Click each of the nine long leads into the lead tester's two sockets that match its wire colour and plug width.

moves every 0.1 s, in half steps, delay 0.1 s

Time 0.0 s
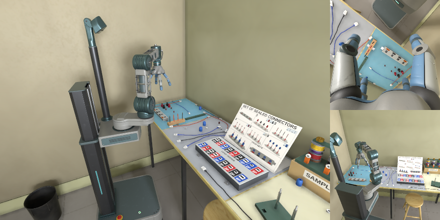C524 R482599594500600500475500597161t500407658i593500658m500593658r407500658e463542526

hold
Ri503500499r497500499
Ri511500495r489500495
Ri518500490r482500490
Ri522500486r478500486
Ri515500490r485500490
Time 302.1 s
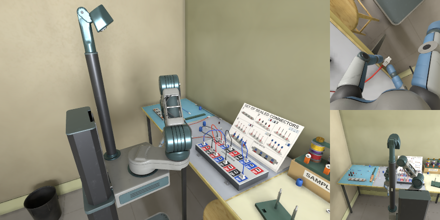C524 R504682506510599502452503588021t500480657i624500638m500520657r376500638e501561460

Rt500504500m500495500
hold
Rt500504500m500495500
Rt500504500m500495500
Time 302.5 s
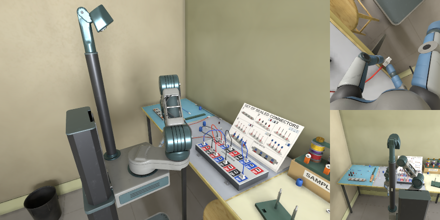C524 R504682506510599502452503588013t500484657i624500638m500516657r376500638e501561460

Rt500504500m500495500
Rt500501500m500498499
Rt500503498i499500501m500494496r501500501
Rt500506496i495500504m500489493r505500504
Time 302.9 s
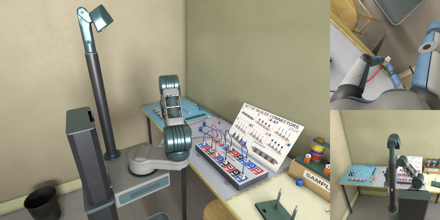C524 R504682506510599502452503588010t500485658i624500638m500514658r376500638e501561460

Rt500507496i493500506m500488493r507500506
Ri493500506m500489494r507500506
Ri493500505r507500505
Ri493500505r507500505
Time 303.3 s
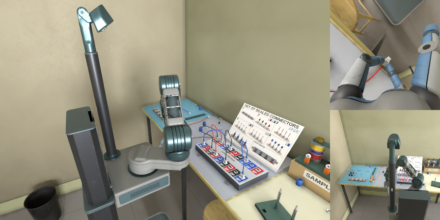C524 R504682506510599502452503588008t500486657i617500644m500513657r383500644e501561460

Ri493500505r507500505
Ri493500505r507500505
Ri493500505r507500505
R500500500501502498500i493500504m500491495r507500504
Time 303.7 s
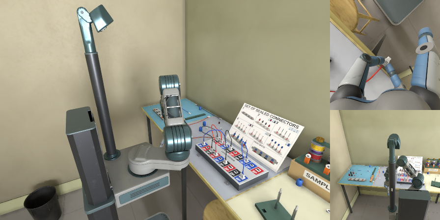C524 R504682506510599502452503588008t500486657i609500650m500513657r391500650e501561460

R502506501505506493500t500505498i495500503m500492496
R504512501510510491500t500504498m500493497r502500501
R504516501511510487500t500503499m500494498r502500501
R504518501510508485500i501500499m500495498r500500499
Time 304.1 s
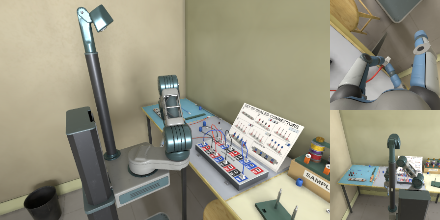C524 R504684506515599506456501590009t500486657i603500653m500513657r396500653e498562460

R502520501510506485500t500502499i503500498m500495498r498500498
R500518500508502486500i504500497r495500497
Ri505500497r494500497
R500504500i505500497m500496498r495500497
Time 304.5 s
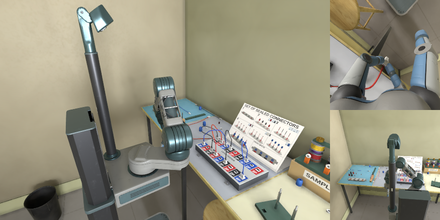C524 R505688506525596511459500591009t500485657i606500651m500513657r394500651e493564462

Ri504500497r496500498
Ri503500498r497500498
Ri503500498r497500498
R498496499t500508497m500488494
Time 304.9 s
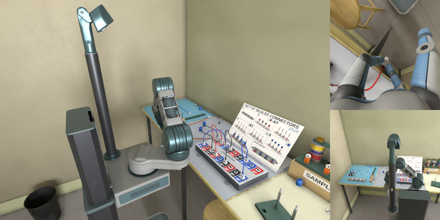C524 R505688506526596511459500591009t500485657i611500648m500513657r389500648e493564462

R495492496499500502500t500515492i499500500m500477486r501500500
R493478495497502507500t500522486i495500503m500467476r505500503
R494460498494502515500t500522486i493500505m500467476r507500505
R499438502491500522500i494500504r507500504
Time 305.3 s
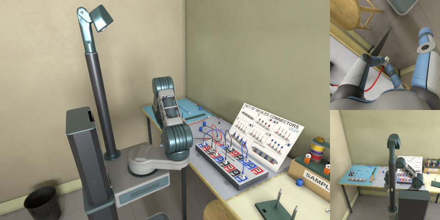C524 R504685506522597510460500592006t500487656i609500649m500512657r391500649e496561459

R507420503488498525500i492500504r507500504
R513400505488500525500r506500503
R516382508490500522500i494500503r506500503
R516370508492500514500
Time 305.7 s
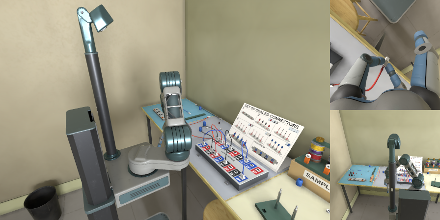C524 R505666506505600503460499592006t500487656i601500654m500512657r398500654e505552449

R514366508495500507500
R515364510497504503500
R515364516499508502500
R513366527500518500500
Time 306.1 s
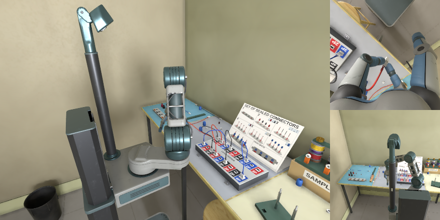C524 R508638508500600501461499592006t500487656i598500655m500512657r402500655e508546440

R508368535503532497500
R497374542512548496500
R483378545524562494500
R463398535529574498500
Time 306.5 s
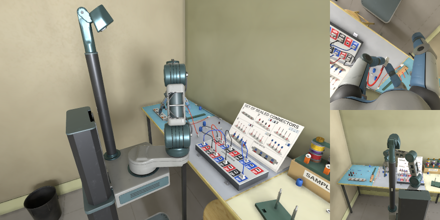C524 R509611515502600507487493599006t500487656i598500655m500512657r402500655e506544439

R441432520528580504500
R439464496524584511500
R452484469522584515500
R485494439523580513500
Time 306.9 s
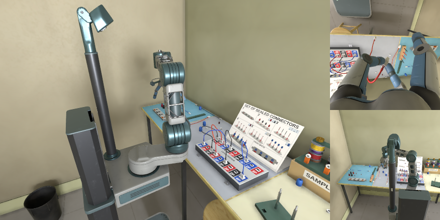C524 R498598518507597523544476586006t500487656i598500655m500512657r402500655e505542433

R525496411524576509500
R559496396528572506500e535502374
R576496390530564499500e536506372
R582496390527560495500e530510387
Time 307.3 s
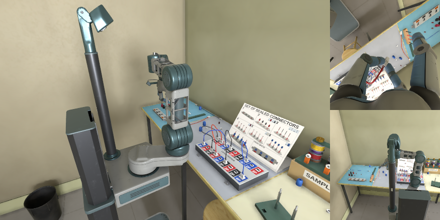C524 R505597500518592536583467544006t500487656i598500655m500512657r402500655e512543408

R584496397519558496500
R585496400509558499500e507508432
R583496399503558503500e488504442
R585496400502558505500e469502441
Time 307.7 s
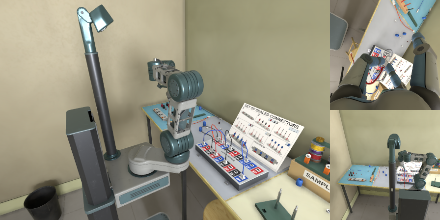C524 R523596477535586536593462501006t500487656i598500655m500512657r402500655e514545390

R585496400504560501500e449498438
R585496400504560501500e437496446
R585494400501558509500e438498466
R589494401500558517500
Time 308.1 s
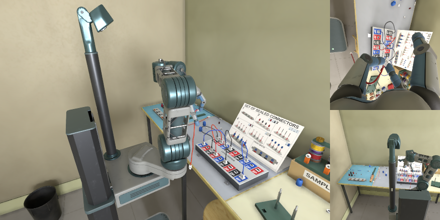C524 R541595455545587522585466461006t500487656i598500655m500512657r402500655e502545379

R591494402501558520500
R588494403503558520500
R585494406504554519500
R579494415504550517500
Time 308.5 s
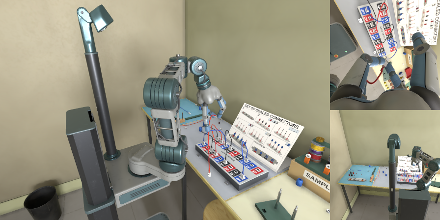C524 R560594434536593506566479428006t500487656i598500655m500512657r402500655e492544383

R569496426506542513500
R555498440505534508500
R541498454502526505500
R526498471501518503500
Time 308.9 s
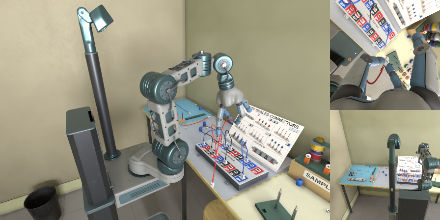C524 R573593418528596500544487411006t500487656i598500655m500512657r402500655e494542391

hold
R501500496
hold
hold
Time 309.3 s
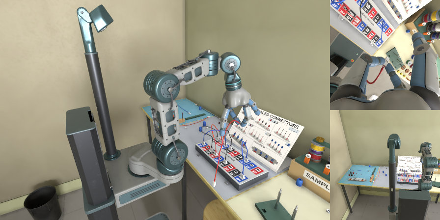C524 R575593416527596499539488409006t500487656i598500655m500512657r402500655e494542391

hold
hold
hold
hold
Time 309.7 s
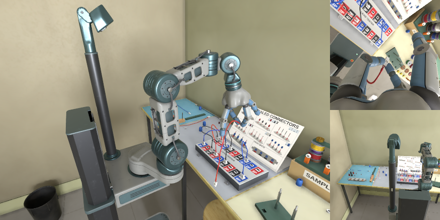C524 R575593416527596499539488409006t500487656i598500655m500512657r402500655e494542391

hold
hold
hold
hold
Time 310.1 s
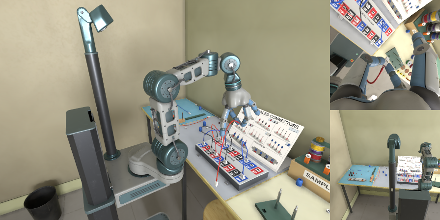C524 R575593416527596499539488409006t500487656i598500655m500512657r402500655e494542391

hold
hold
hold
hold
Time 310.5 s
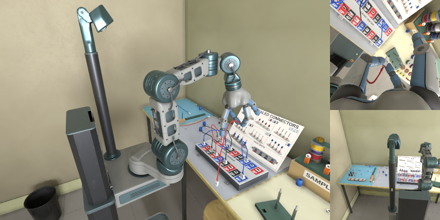C524 R575593416527596499539488409006t500487656i598500655m500512657r402500655e494542391

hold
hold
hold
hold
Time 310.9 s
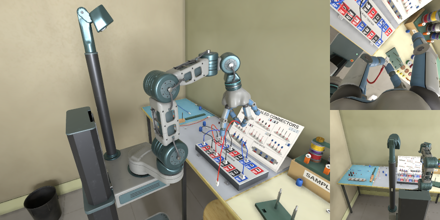C524 R575593416527596499539488409006t500487656i598500655m500512657r402500655e494542391

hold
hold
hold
R501512503500500504500t500519489i499500501m500470479r501500501
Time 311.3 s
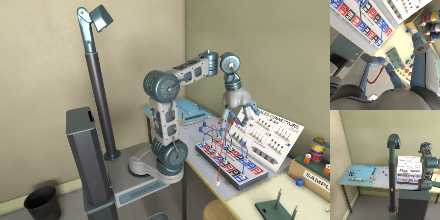C524 R575593416527596499539488409006t500487656i598500655m500512657r402500655e494542391

R503528503502500511500t500514492m500476485
R506548502501500520500t500512494m500480488
R507562505502500524500t500510495i499500500m500483490r501500500
R509574527503500527500t500508496i500500499m500485492
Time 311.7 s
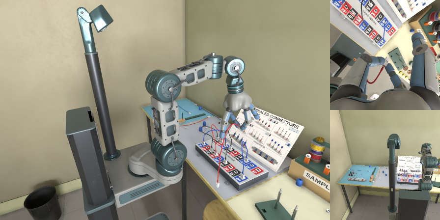C524 R575601416518598499540492409007t500487656i597500656m500513657r402500656e499542393

R512576554503500525500t500508496m500487493
R514562580505500515500t500507497m500488494
R514546599506500502500m500489494
R511536605505500491500t500506497
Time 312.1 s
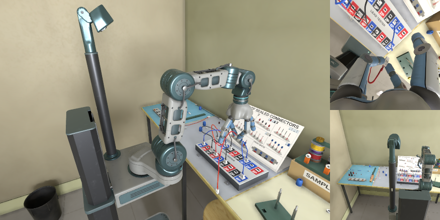C524 R578615429503600501540500408008t500486657i597500655m500513657r403500656e511543400

R513534606504500489500m500490495e527510536
R516534604504500491500i500500501
R522536600504500495500
R544540592501498503500m500491495
